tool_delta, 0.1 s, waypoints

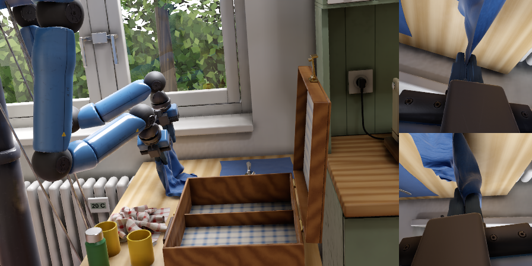R -172 546 1574, 14 82 56, -99 11 9, 6. L -153 534 1766, 14 97 18, -99 13 5, 6. Base. Camera 659, -3 28 96, 100 10 0

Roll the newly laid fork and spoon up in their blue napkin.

R517533520498501501494 L497534527495498503495 B500500500
